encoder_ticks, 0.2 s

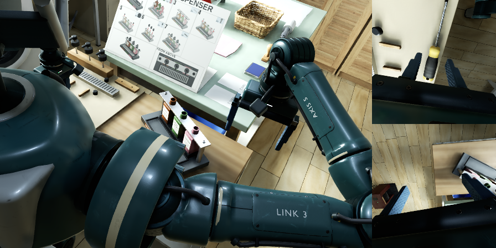R joints 110 76 -89 118 -75 106 -136, 358 -341 1080, 0 0 -100, 1 100 0, 110. L joints 73 60 -85 110 78 -83 130, 421 268 872, 1 -1 -100, -98 18 -1, 50. Torso joints 391. Base. Camera -166 -300 1536, 71 16 -69, 37 -91 16
3304,2916,1038,3387,1192,3255,501,110,2873,2731,1084,3304,2937,1104,3529,50,391,0,0,2048

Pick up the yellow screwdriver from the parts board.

3304,2916,1038,3387,1192,3255,502,110,2864,2727,1079,3299,2928,1111,3534,50,391,0,0,2048
